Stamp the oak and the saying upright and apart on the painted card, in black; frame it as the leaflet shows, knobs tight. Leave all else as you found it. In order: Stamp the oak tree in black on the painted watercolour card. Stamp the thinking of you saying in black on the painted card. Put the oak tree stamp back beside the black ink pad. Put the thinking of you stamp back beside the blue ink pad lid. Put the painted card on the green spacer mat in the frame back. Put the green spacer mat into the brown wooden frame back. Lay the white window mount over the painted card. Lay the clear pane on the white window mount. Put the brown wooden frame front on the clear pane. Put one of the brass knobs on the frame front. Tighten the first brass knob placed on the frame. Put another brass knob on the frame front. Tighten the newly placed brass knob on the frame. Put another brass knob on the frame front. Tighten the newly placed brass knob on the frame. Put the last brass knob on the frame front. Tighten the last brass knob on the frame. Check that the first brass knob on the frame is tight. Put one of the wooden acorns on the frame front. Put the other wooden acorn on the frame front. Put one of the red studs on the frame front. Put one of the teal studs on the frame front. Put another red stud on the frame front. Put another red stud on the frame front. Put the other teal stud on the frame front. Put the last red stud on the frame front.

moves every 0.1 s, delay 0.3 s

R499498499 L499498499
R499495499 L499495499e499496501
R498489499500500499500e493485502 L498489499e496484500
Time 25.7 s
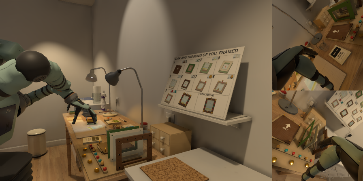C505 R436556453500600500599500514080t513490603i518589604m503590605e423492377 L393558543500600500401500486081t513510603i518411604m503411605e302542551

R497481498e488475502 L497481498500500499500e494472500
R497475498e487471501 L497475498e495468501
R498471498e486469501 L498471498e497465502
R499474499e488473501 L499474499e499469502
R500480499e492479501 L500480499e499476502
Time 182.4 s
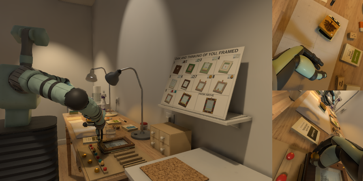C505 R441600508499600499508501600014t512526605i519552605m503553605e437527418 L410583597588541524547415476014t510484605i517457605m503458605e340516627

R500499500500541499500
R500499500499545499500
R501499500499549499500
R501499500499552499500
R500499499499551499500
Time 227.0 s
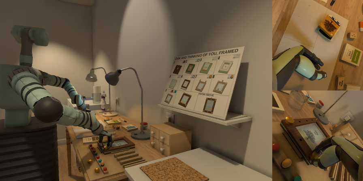C505 R456600480500600500586500551015t513525604i519553605m503552604e422533398 L410583596588541524547415476014t510484605i517457605m503458605e340516627

R500498499499534499500
hold
R500498499499502500500
Rt506517495m500496498
hold
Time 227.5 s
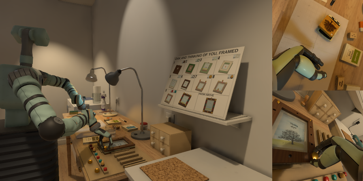C505 R456600480501600500599499484014t511525604i519552605m503552604e418551410 L410583597588541524547415476014t510484605i517457605m503458605e340516627

Rt505513496i498492497
Rt501505499i499497499m500499500
R500497499t499500500i500501500m500501500
Rt499499500m500502500
R500496499500499500500t500499500i501502500m500503500
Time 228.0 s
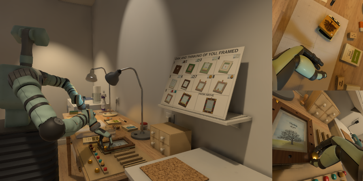C505 R457600480501600500599499483015t511524605i519553605m503552604e418551410 L410583596588541524547415476014t510484605i517457605m503458605e340516627

R499491500500491500500t500499499i500502500m500503500
R499487500500481500500t500496500i500506500m500505501
R499490500500468500500t501496500i499505500m500505501
R499494500500457501500t501497500
R499496499500451501500
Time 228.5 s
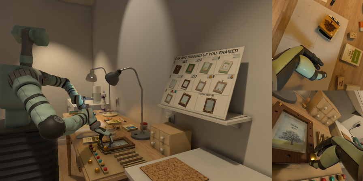C505 R457597480501600500600499498022t511521604i519556605m503556604e419547407 L410583596588541524547415476014t510484605i517457605m503458605e340516627

R498497499500450500500t501500500i499501500e508455482
R498499500501451501500m500501500
R499499500501453501500
R501497499501470500500
hold
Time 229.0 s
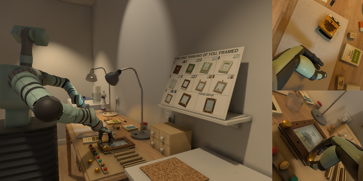C505 R456596480500600499564501577029t512518605i518560605m503560605e424524396 L410583596588541524547415476014t510484605i517457605m503458605e340516627

hold
hold
R499504501501500501500t500506500i500495500m500495500
R499510502i500489500m500489500
R499509502t500506500i500494500m500492500
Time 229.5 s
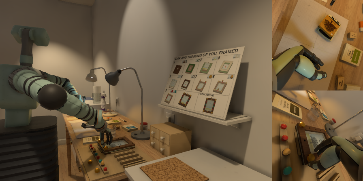C505 R457595480501600500542500591029t512518605i518560605m503560605e426518397 L410583596588541524547415476014t510484605i517457605m503458605e340516627

R499505501t500503500i500494500m500495500
Rt501507498i500496499m500500499
Rt502519494i499489496m501497498
Rt503529488i499483492m501493496
Rt504531486i499482491m501491496
